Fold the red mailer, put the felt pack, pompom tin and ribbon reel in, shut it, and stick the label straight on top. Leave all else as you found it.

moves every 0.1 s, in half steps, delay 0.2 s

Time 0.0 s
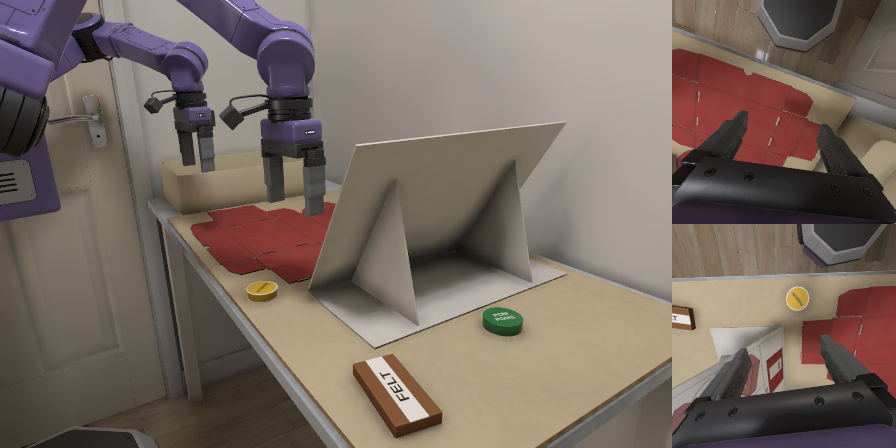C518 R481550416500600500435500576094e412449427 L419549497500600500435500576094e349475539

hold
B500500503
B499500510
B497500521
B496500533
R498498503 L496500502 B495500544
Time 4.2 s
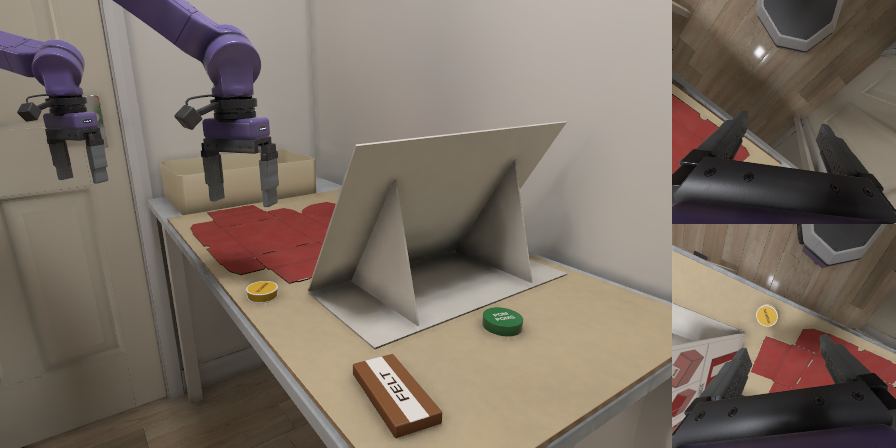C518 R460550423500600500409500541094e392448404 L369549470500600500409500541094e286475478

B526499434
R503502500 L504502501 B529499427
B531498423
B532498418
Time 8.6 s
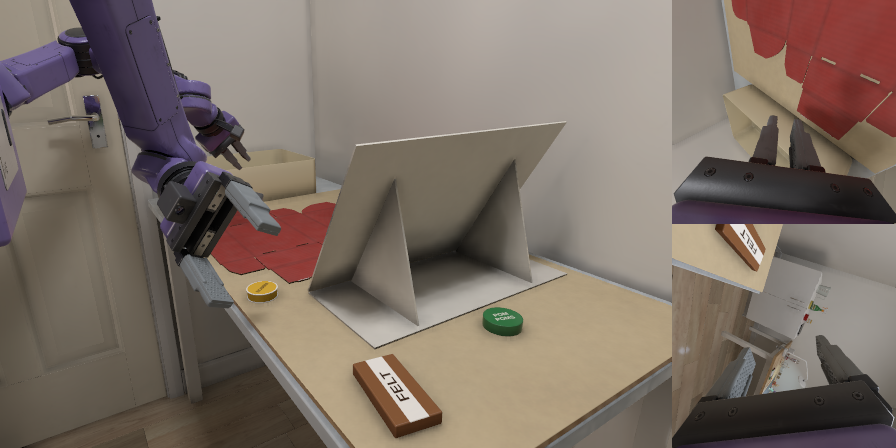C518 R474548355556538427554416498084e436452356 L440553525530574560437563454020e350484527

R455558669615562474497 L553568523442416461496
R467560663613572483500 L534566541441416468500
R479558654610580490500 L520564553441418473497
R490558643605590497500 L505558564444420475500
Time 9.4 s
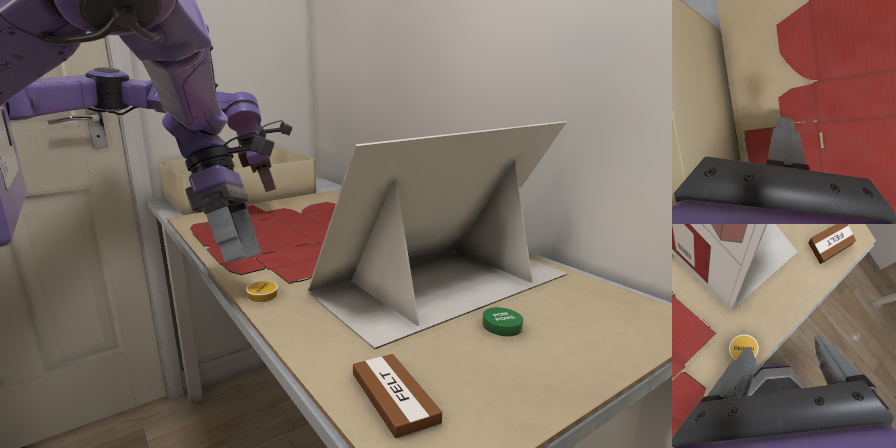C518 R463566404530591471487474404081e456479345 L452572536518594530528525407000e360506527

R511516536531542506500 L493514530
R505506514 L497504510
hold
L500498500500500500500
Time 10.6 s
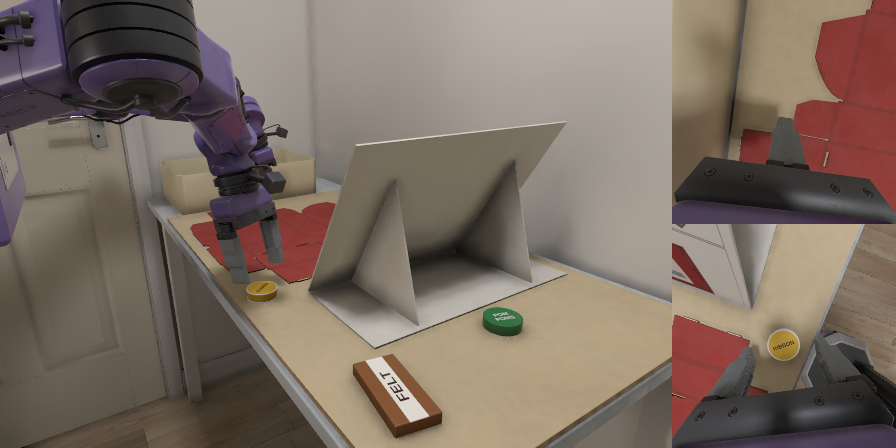C518 R466578415518598490452500412081e460494342 L451576544518597519553507415000e358511529

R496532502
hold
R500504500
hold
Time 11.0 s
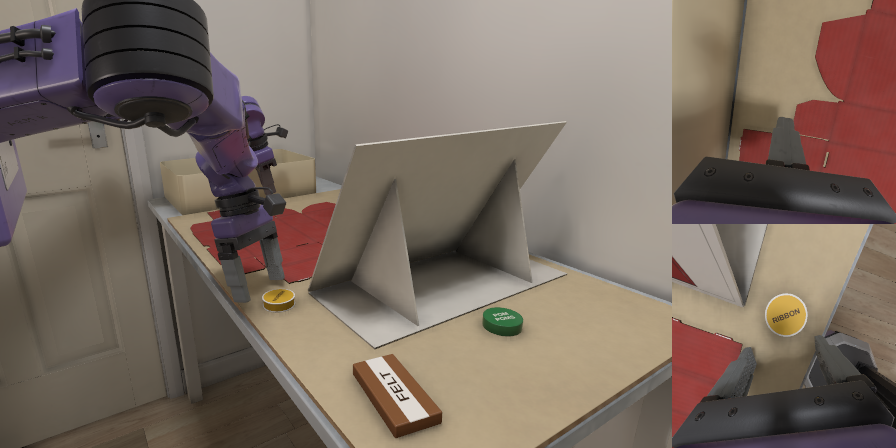C518 R465585416518598490452500412081e462497345 L451576544518597519553507415000e358511529

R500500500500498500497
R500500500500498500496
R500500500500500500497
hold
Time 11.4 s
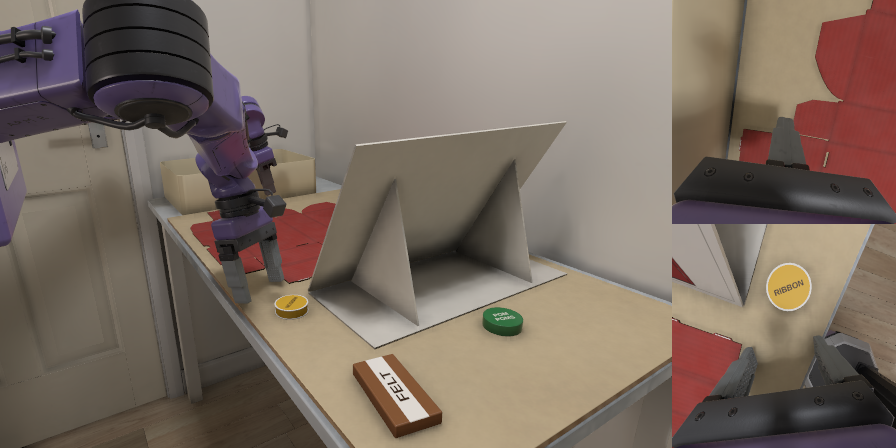C518 R465586416518598490452500412077e462498345 L451576544518597519553507415000e358511529

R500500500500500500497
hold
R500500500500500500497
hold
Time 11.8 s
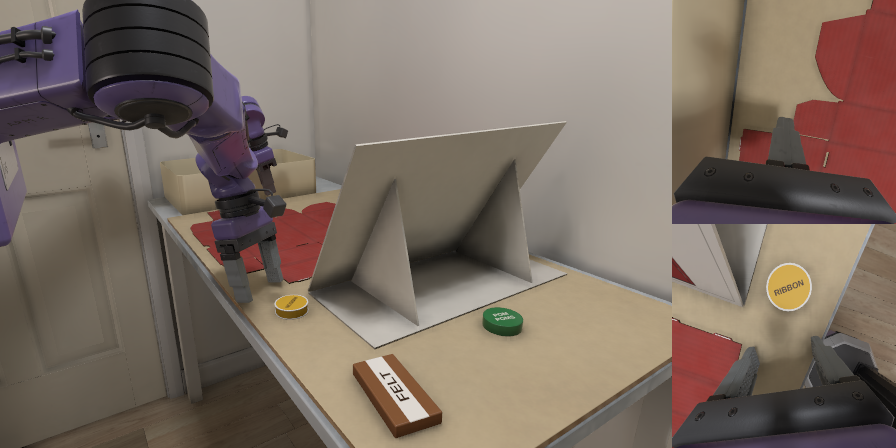C518 R465586416518598490452500412072e462498345 L451576544518597519553507415000e358511529

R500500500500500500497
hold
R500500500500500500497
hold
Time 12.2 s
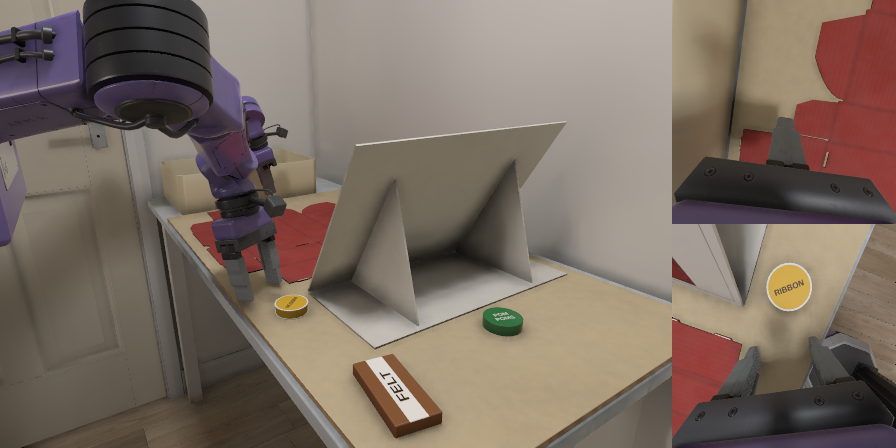C518 R465586416518598490452500412066e462498345 L451576544518597519553507415000e358511529

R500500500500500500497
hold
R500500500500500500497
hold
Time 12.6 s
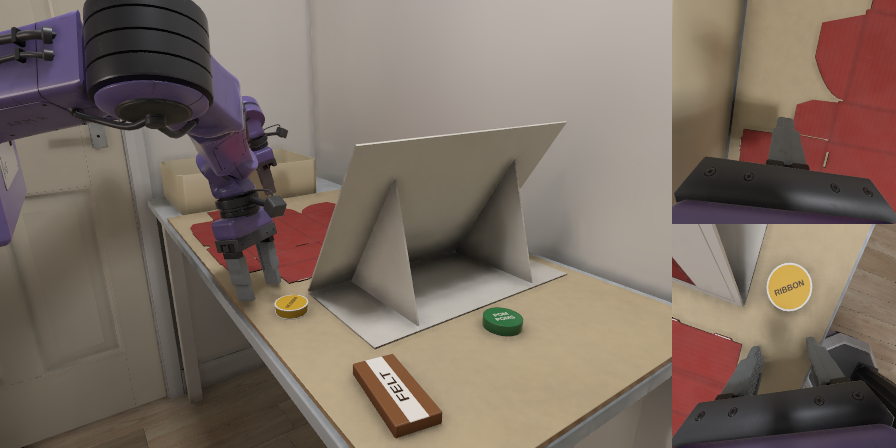C518 R465586416518598490452500412060e462498345 L451576544518597519553507415000e358511529

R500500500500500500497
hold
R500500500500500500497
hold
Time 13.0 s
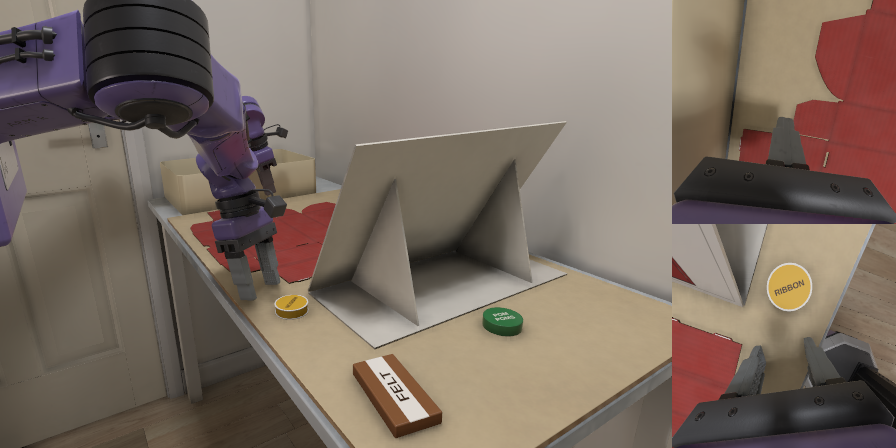C518 R465586416518598490452500412054e462498345 L451576544518597519553507415000e358511529

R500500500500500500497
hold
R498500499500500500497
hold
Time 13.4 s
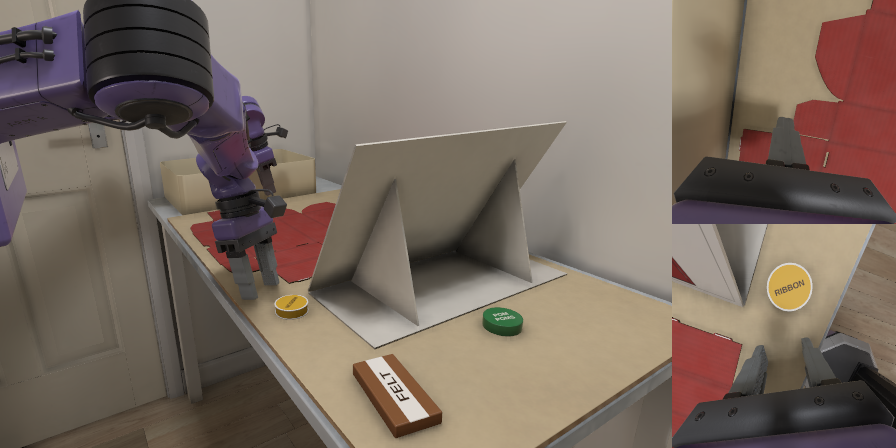C518 R465586416518598490452500412048e462498345 L451576544518597519553507415000e358511529

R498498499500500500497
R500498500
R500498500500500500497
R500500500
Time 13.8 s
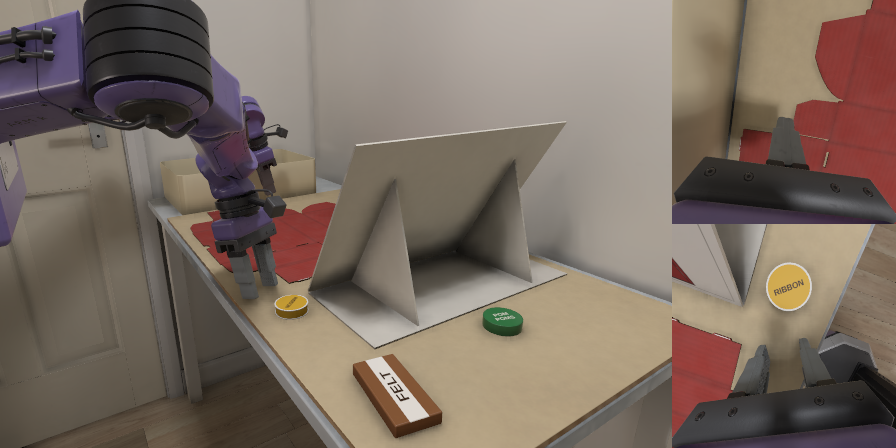C518 R465586416518598490452500412042e462498345 L451576544518597519553507415000e358511529

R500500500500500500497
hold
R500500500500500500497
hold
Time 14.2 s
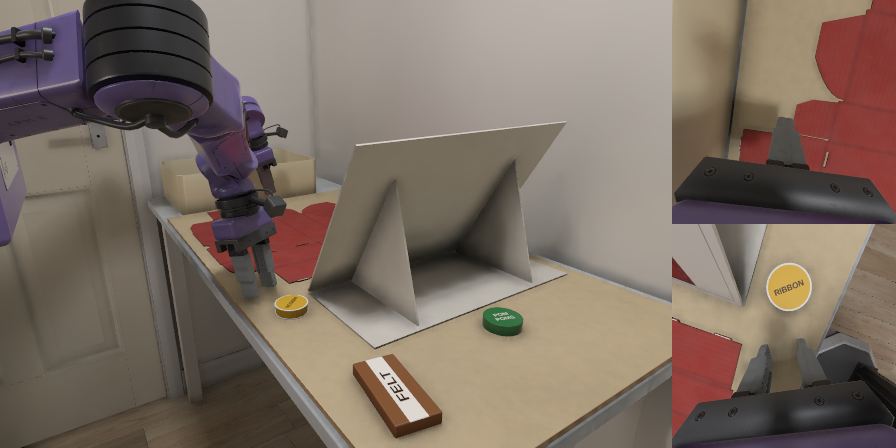C518 R465586416518598490452500412036e462498345 L451576544518597519553507415000e358511529

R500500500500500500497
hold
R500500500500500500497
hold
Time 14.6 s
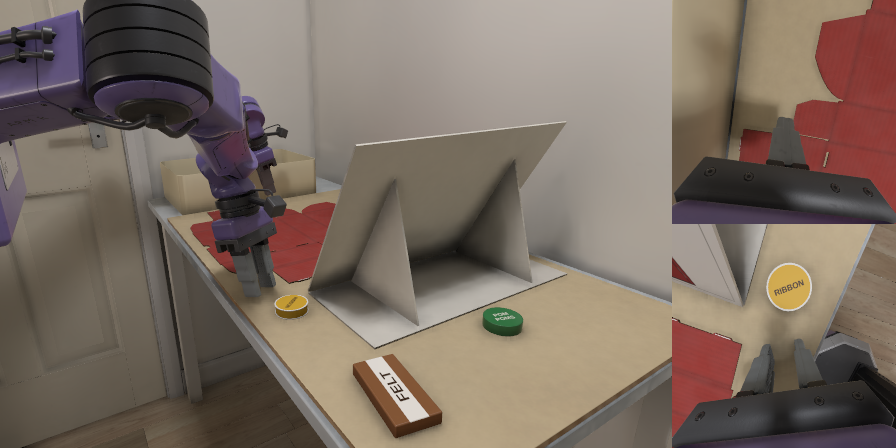C518 R465586416518598490452500412030e462498345 L451576544518597519553507415000e358511529

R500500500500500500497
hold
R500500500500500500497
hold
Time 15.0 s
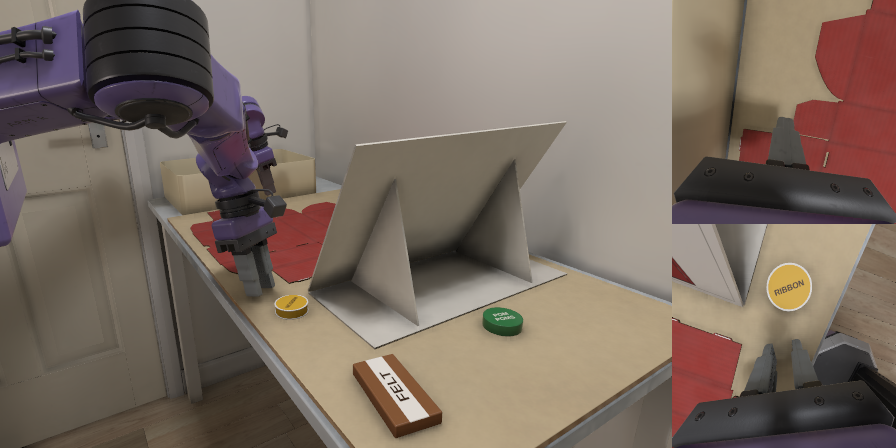C518 R465586416518598490452500412024e462498345 L451576544518597519553507415000e358511529

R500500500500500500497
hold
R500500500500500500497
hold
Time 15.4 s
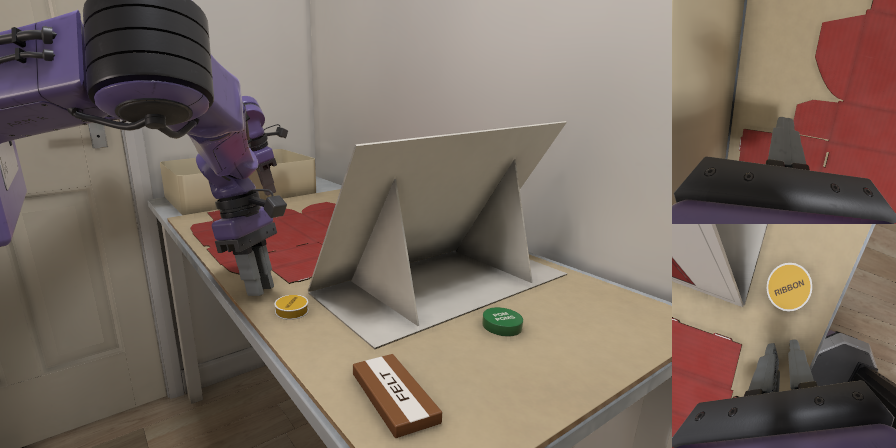C518 R465586416518598490452500412018e462498345 L451576544518597519553507415000e358511529

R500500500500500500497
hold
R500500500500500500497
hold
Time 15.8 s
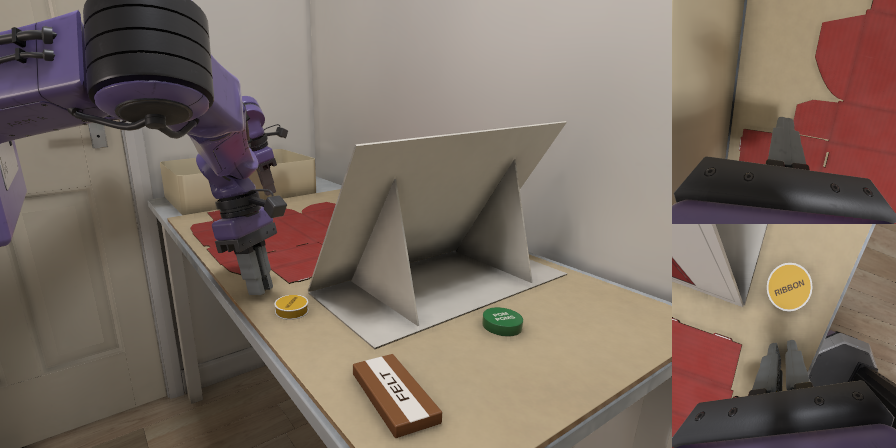C518 R465586416518598490452500412012e462498345 L451576544518597519553507415000e358511529

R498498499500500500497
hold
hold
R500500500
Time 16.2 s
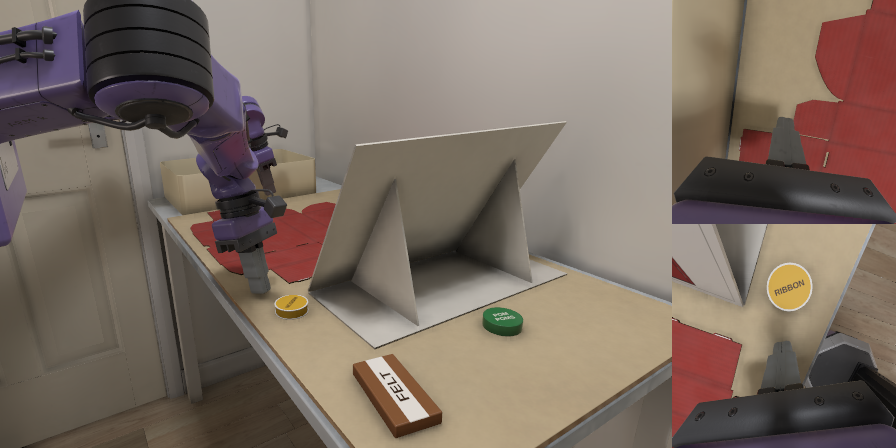C518 R465586416518598490452500412000e462498345 L451576544518597519553507415000e358511529

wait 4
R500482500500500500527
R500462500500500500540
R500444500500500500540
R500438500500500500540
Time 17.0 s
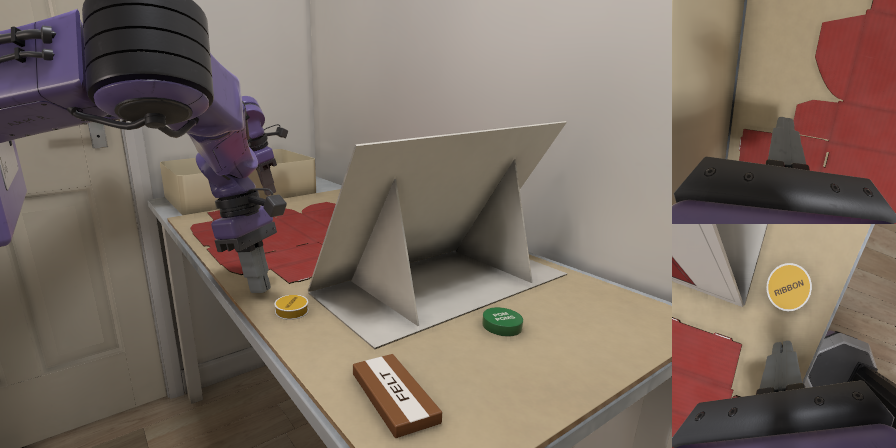C518 R465585416518598490452500412017e462498345 L451576544518597519553507415000e358511529

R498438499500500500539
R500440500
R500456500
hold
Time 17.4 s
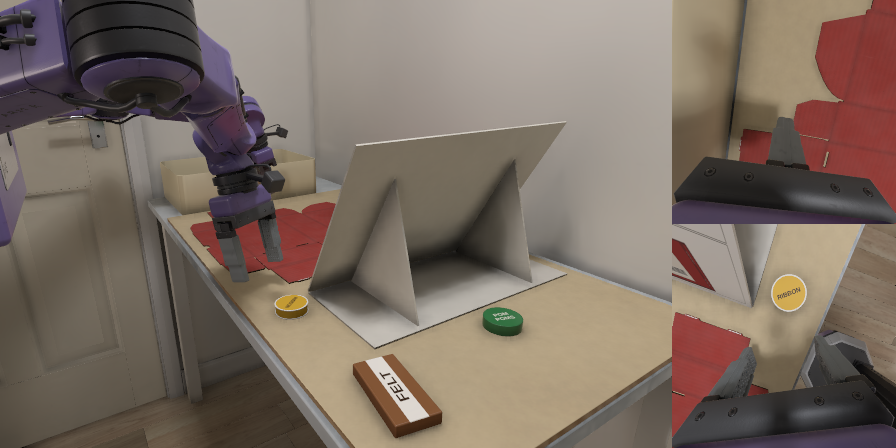C518 R465575416518598490452500412080e460494343 L451576544518597519553507415000e358511529

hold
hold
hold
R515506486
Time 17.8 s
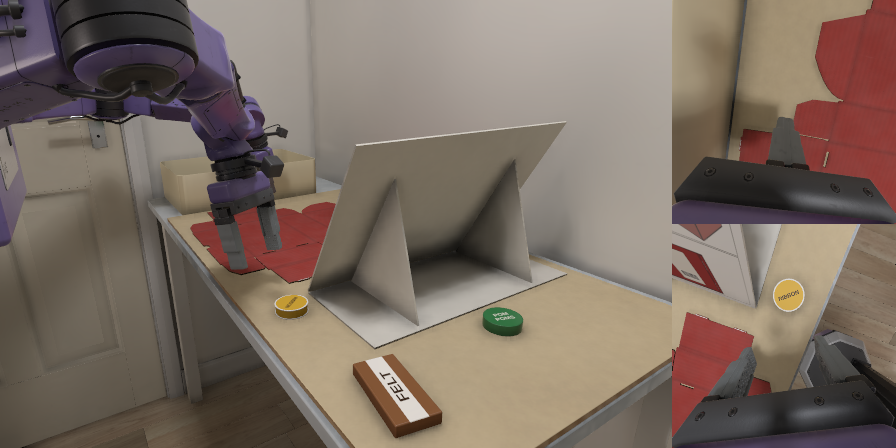C518 R465571416518598490452500412080e460491342 L451576544518597519553507415000e358511529

R529512472
R543518460
R547520455
R548522453
R547524455
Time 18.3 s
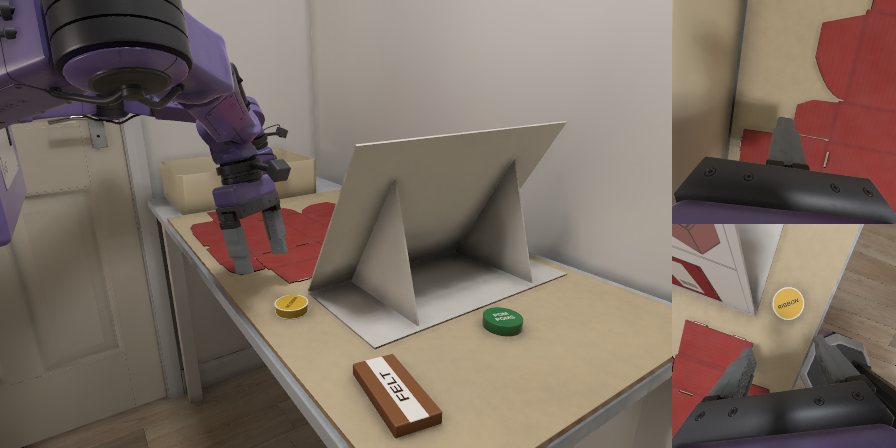C518 R470573412518598490453500412080e459493337 L451576544518597519553507415000e358511529

R540532460
R534542465
R522552477
R515556486
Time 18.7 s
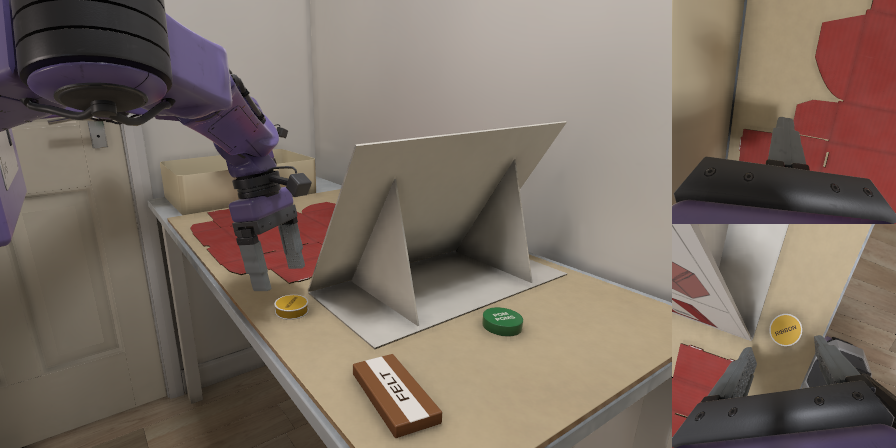C518 R476576406518598490452500412080e458495332 L451576544518597519553507415000e358511529

R506544495
R501526498
hold
hold
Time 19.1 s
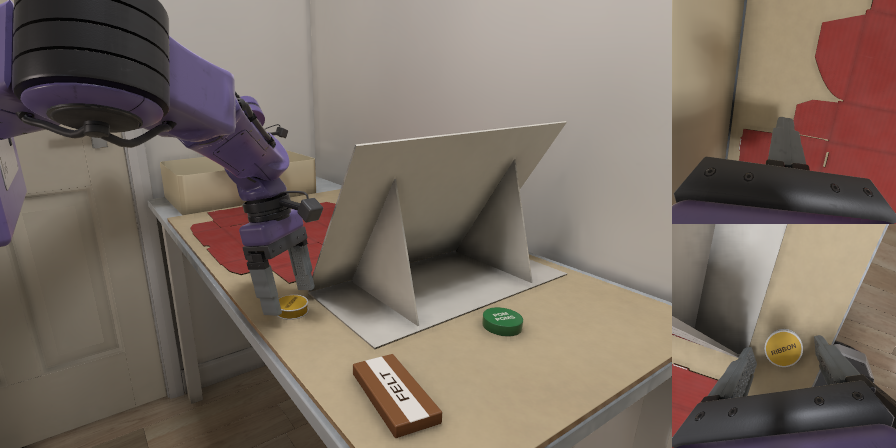C518 R479585403518598490452500412080e458498332 L451576544518597519553507415000e358511529

hold
R500500500500500500497
R500500500500500500496
R500500500500500500497
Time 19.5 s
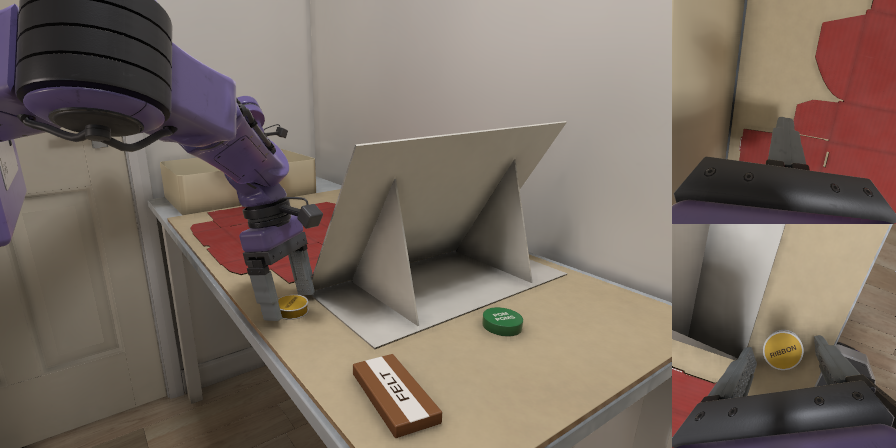C518 R479586403518598490452500412080e458498332 L451576544518597519553507415000e358511529

hold
R500500500500500500497
hold
R500500500500500500497
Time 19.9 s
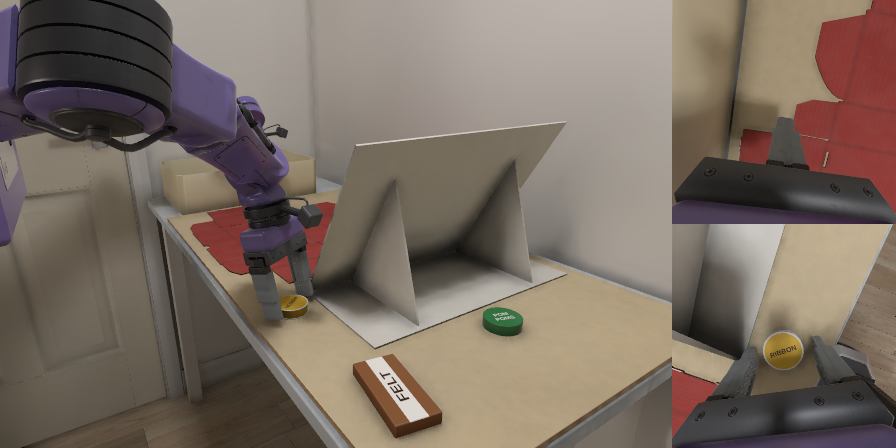C518 R479586402518598490453500412074e458498332 L451576544518597519553507415000e358511529

hold
R500500500500500500497
hold
R500500500500500500497
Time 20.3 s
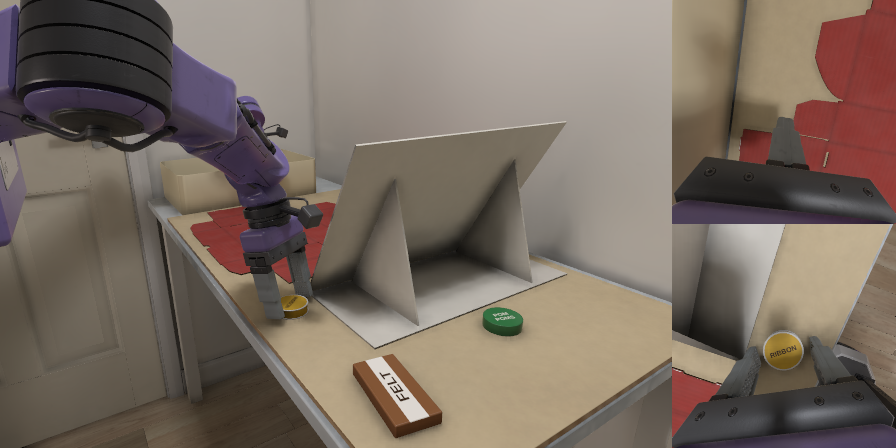C518 R479586403518598490453500412068e458498332 L451576544518597519553507415000e358511529

hold
R500500500500500500497
hold
R500500500500500500497
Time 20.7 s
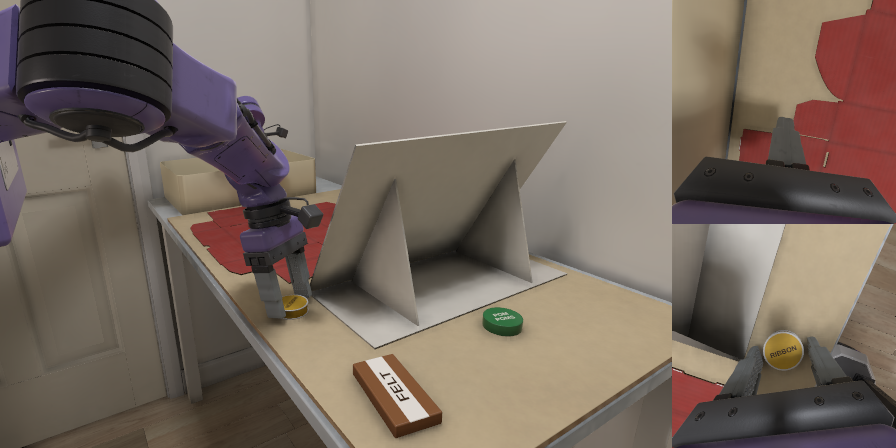C518 R479586403518598490452500412062e458498332 L451576544518597519553507415000e358511529

hold
R500500500500500500497
hold
R500500500500500500497
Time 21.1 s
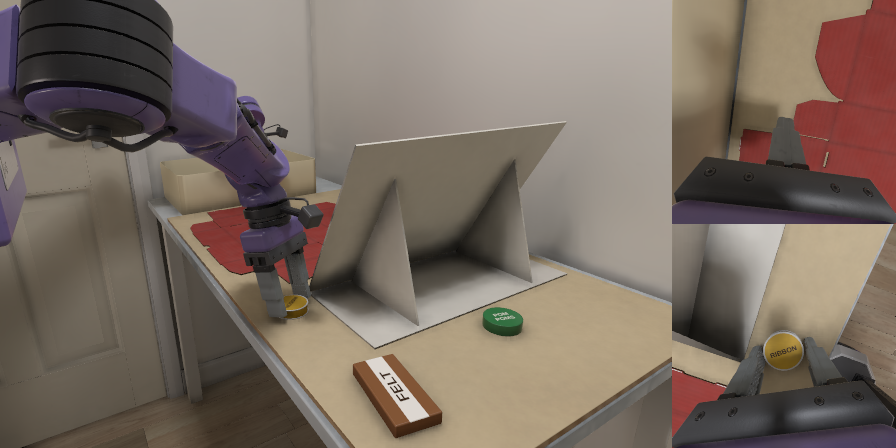C518 R479586403518598490452500412056e458498332 L451576544518597519553507415000e358511529

hold
R500500500500500500497
hold
hold
R500500500500500500496
R500500500500500500508
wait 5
R495484486
R491472473
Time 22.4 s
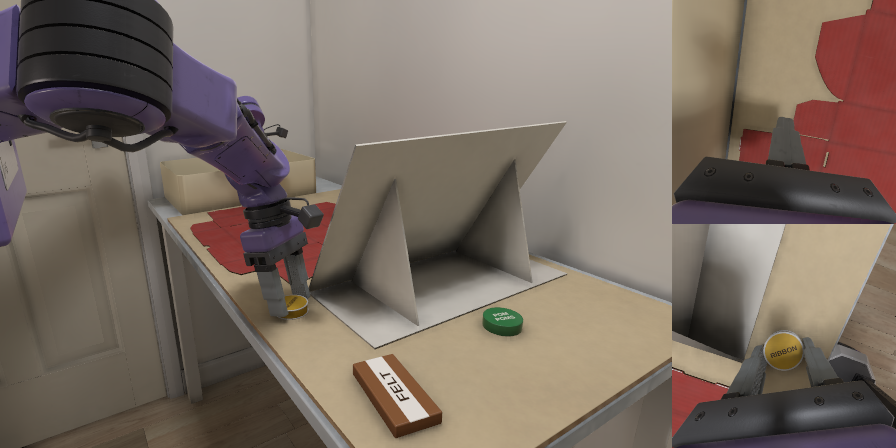C518 R479586403518598490452500412051e458498332 L451576544518597519553507415000e358511529

R489478464
R491496466
R495514476
R500522487500500500517
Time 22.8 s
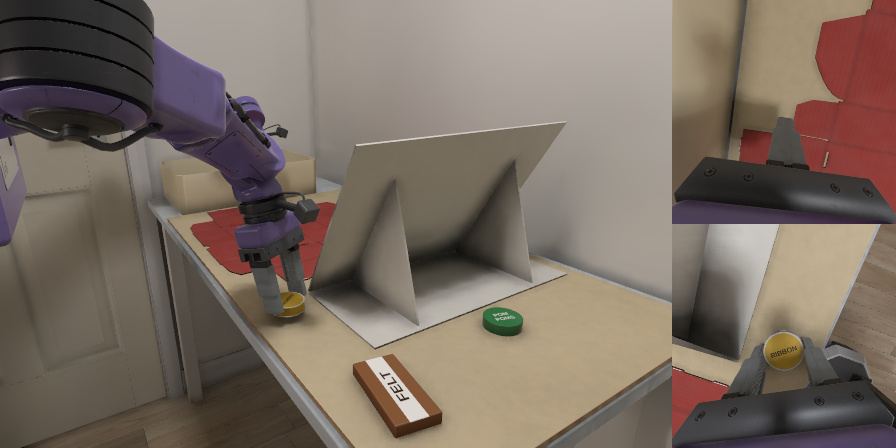C518 R478583399518598490452500412051e457498328 L451576544518597519553507415000e358511529

hold
hold
R500502500
hold
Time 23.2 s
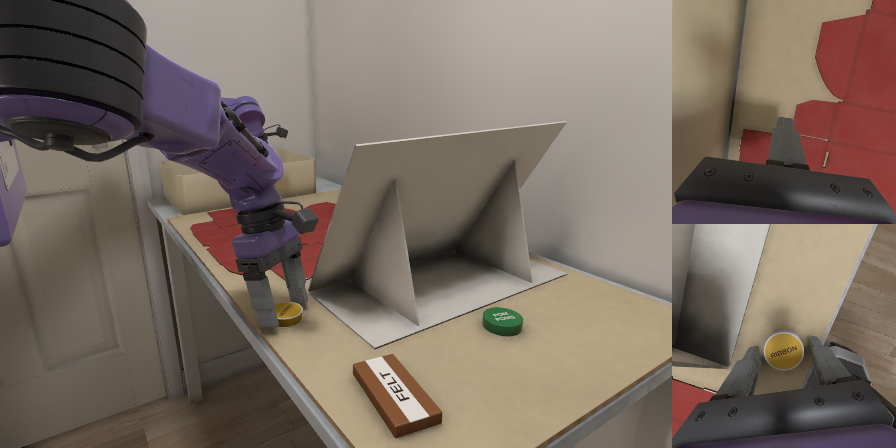C518 R478586397518598490453500412068e456499325 L451576544518597519553507415000e358511529

hold
R498468506500508500490
R494438518499520502461
R481426556500540503500
R466438595501556506465
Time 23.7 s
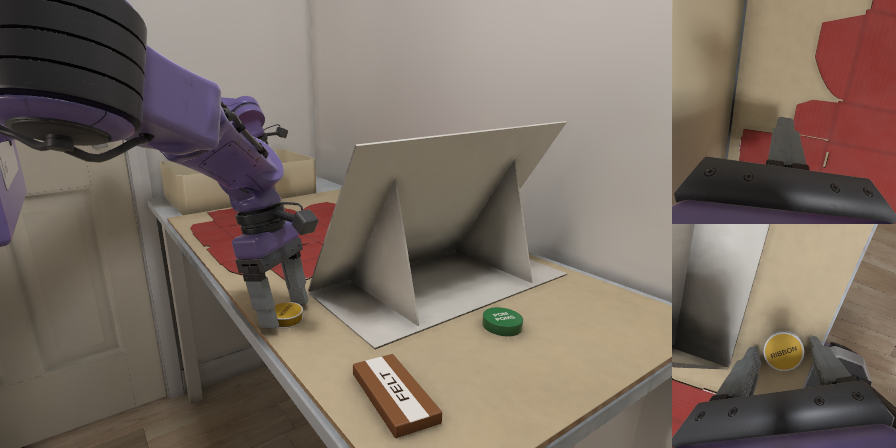C518 R478585397518598490452500412066e456499326 L451576544518597519553507415000e358511529

R453460628501562508500
R444480643504558511500
R438492649508548516500
R436498645512538517500
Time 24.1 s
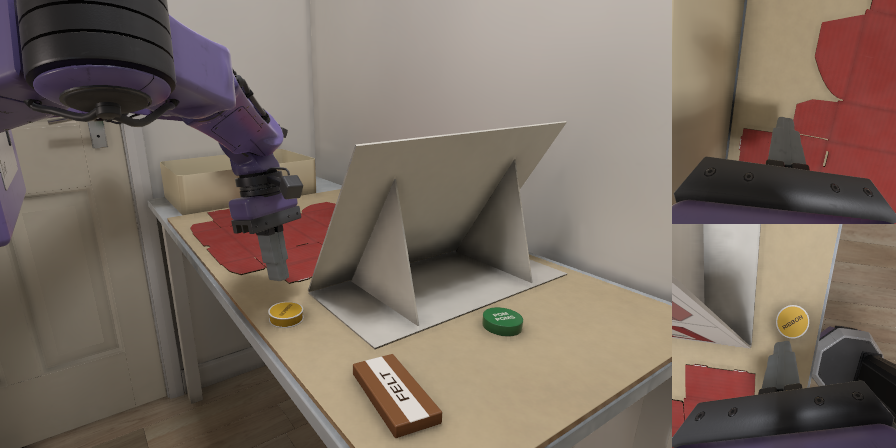C518 R474575408513598486431499427000e459494337 L451576544518597519553507415000e358511529

R449512614512526517500
R465522579510516513500
R483524542
hold
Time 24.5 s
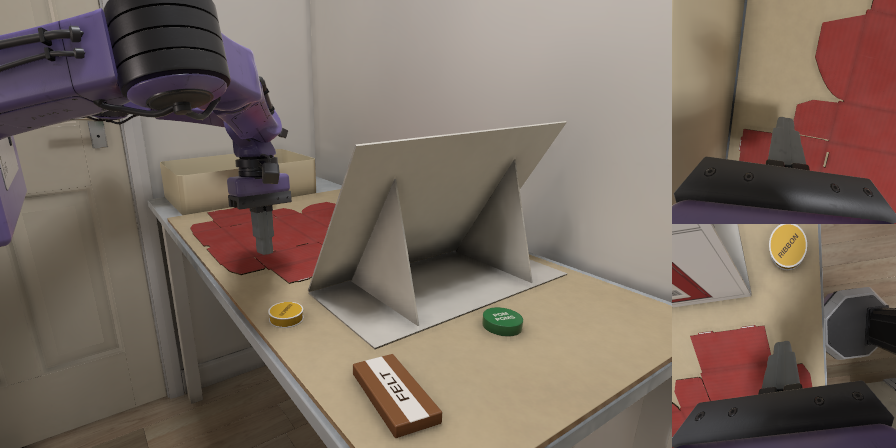C518 R465574431502599489417495445000e463496356 L451576544518597519553507415000e358511529

R498506506
hold
hold
hold
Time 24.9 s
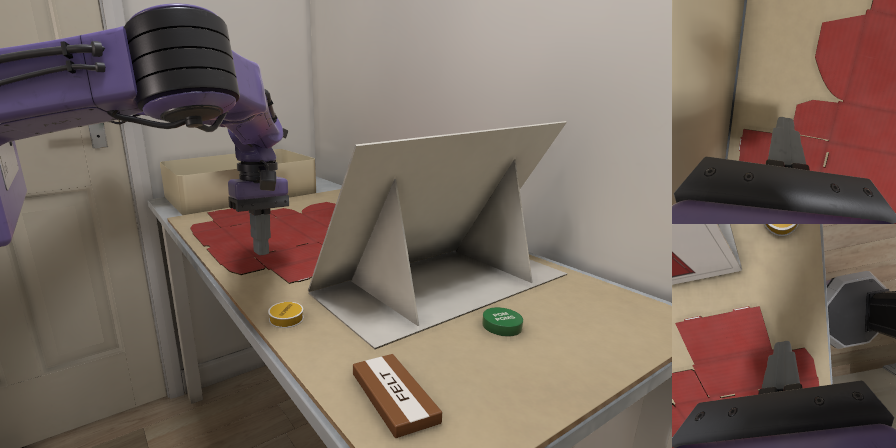C518 R463577436498600491415494448000e463499360 L451576544518597519553507415000e358511529

R500516500 L498516499
R502532501 L497530500
R500546503 L494544501
R502550504 L493548502500498500500
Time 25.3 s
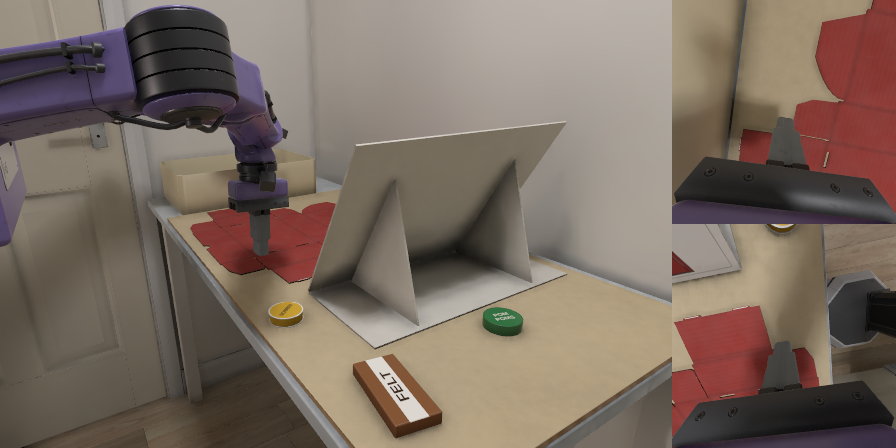C518 R462578436498600491415494448000e463499360 L451577544518597519553507415000e358511529

R500546503 L496546502
R502536501 L497538500
R500524500
L498512499
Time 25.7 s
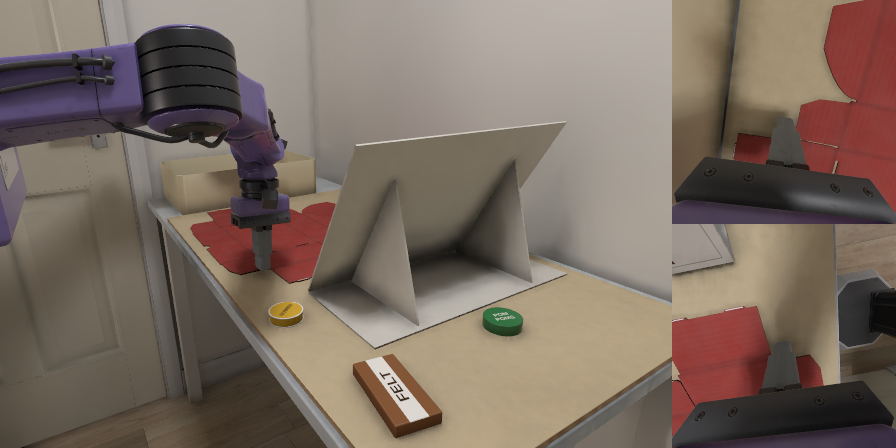C518 R463585437498600491415494448000e463503362 L450585544518597519553507416000e358514528

hold
hold
hold
R500504500 L500504500
R500508500 L502508501
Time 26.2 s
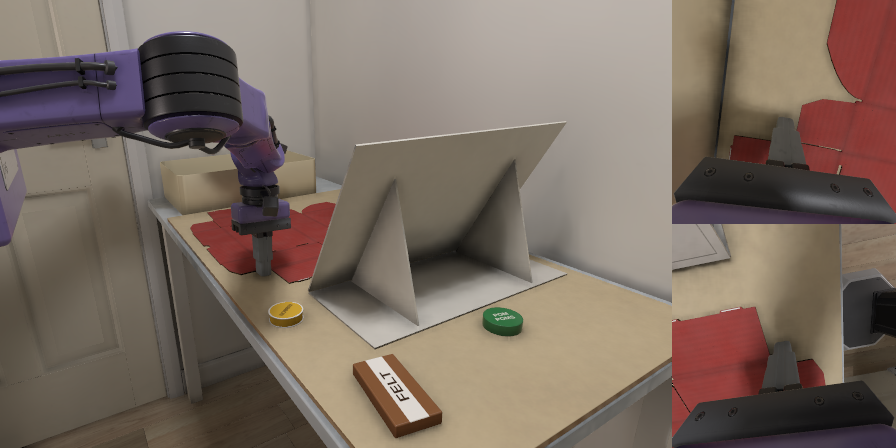C518 R463587437499600491415494448000e463504362 L450587544518597519553507416000e358516528

hold
hold
R500508500499500502500
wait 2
R500506507 L499504494e494508501
R503504512499498502500 L495502486
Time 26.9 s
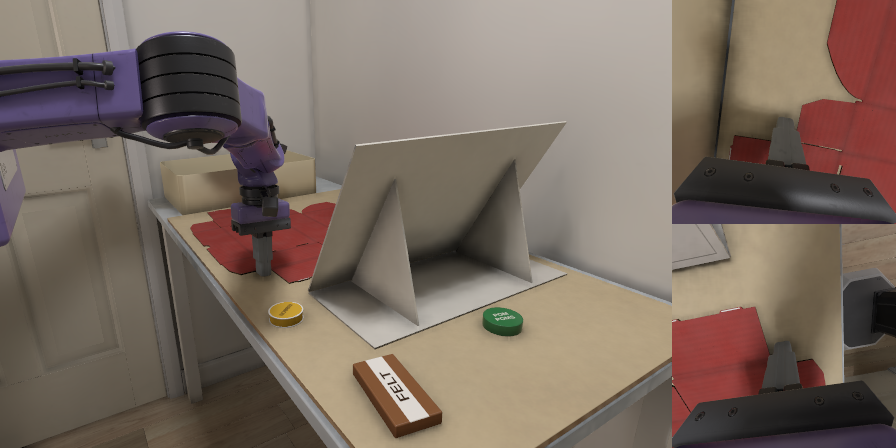C518 R463587437499600492415495448000e464505362 L450587544518596519553507416000e358516528

R513502510499490502500 L475502476499494502500
R523502502500482500500 L454502468496486505500
R536502492500470500500 L426502459495476506500
R546502485501462498500 L405504446491468508500
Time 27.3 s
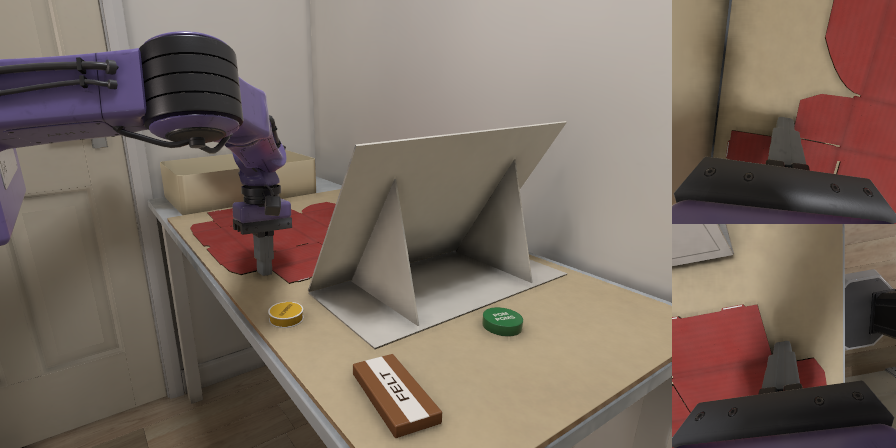C518 R464587438498600491417493445000e463504364 L447587541517597519555507417000e355516529

R553502483500456500500 L392506434490464510500
R554502485500454500500 L388506426487462510500
R553502490498452499500 L389506418484462511500
R552502494497452498500 L392506414482462511500
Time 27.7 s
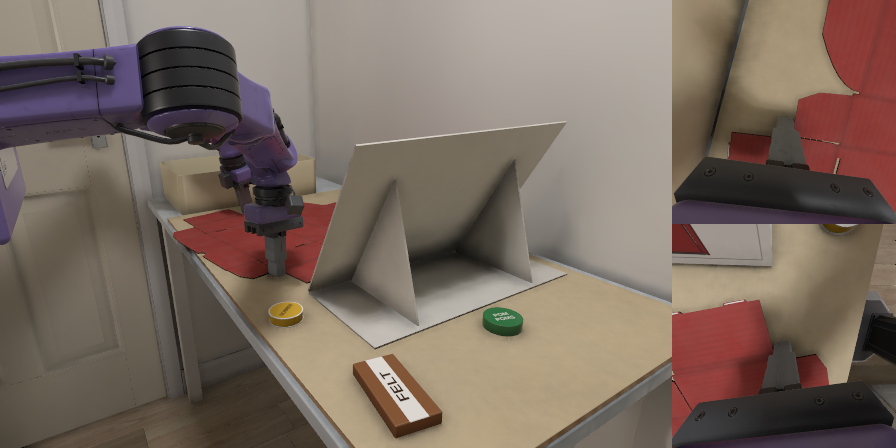C518 R470587436500600491429494430000e463503362 L434587534511598518567506426000e348515532

R554502498495450494500 L398506406482468511500
R553502503493450492500 L403506399483478510500
R554500505490450490500 L409506388481488508500e450510503
R554500511491452488500 L414506382482496507500e453512502
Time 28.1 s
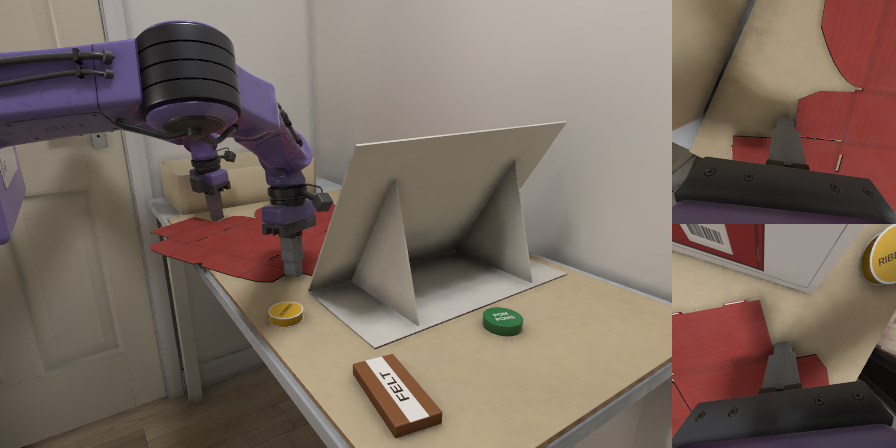C518 R478587435503599490450493414000e463502363 L417587520504599511580503440000e337514535

R552500517492452487500 L425504378484500505500e467514500
R550500520494452485500 L435506378488504503500
R548500526496450485500 L443514377
R544500531498450483500 L449522376
